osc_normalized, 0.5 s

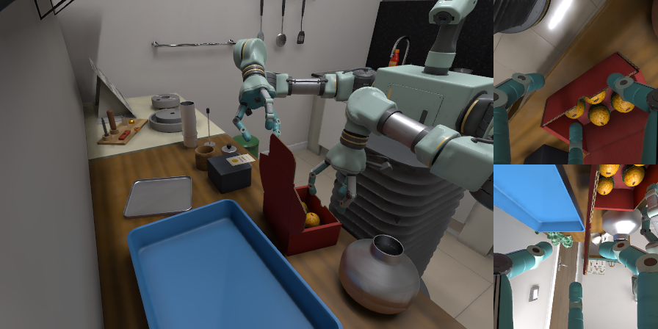R 580 -66 255, 25 73 -64, -79 54 30, 62, tips 0 -39 147, 34 20 147, -34 19 147. L 432 55 92, 13 -4 -99, 34 94 0, 81, tips 0 49 147, 42 -24 147, -42 -24 147. Base. Camera 913 429 503, -44 -75 -50, -87 50 2

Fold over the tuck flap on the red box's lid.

[0.071, 0.213, -0.182, -0.016, -0.043, 0.015, 0.13, 0.000, 0.000, 0.000, 0.000, 0.000, 0.000, 0.000, 0.000, 0.000, 0.009, 0.013, -0.179, 0.002, 0.004, -0.173, -0.15, 0.000, 0.000, 0.000, 0.000, 0.000, 0.000, 0.000, 0.000, 0.000, 0.000, 0.000, 0.000]
